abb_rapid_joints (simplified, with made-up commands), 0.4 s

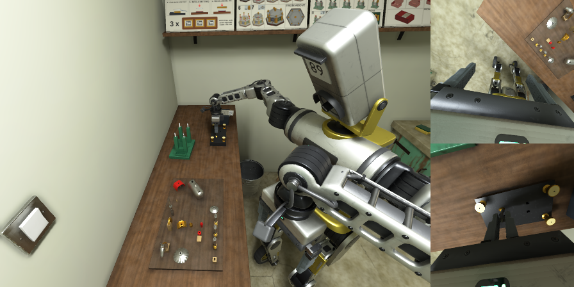R joints 96 119 -116 71 -84 69 -16, 93 -700 82, 1 2 -100, -53 -85 -2, 13. L joints 119 40 -91 107 116 -100 69, 379 140 378, 0 0 -100, 0 -100 0, 110. Torso joints 480. Base. Camera 596 275 809, -36 -71 -61, -88 47 -3
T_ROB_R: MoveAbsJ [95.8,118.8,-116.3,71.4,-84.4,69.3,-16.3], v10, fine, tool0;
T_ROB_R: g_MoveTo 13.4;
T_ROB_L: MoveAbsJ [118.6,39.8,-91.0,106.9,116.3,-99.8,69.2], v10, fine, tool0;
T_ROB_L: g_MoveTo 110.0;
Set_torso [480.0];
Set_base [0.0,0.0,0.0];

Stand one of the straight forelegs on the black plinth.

T_ROB_R: MoveAbsJ [96.3,118.5,-117.9,70.7,-84.1,68.1,-16.6], v20, fine, tool0;
T_ROB_R: g_MoveTo 8.5;
T_ROB_L: MoveAbsJ [118.6,39.8,-91.0,106.9,116.4,-99.8,69.3], v10, fine, tool0;
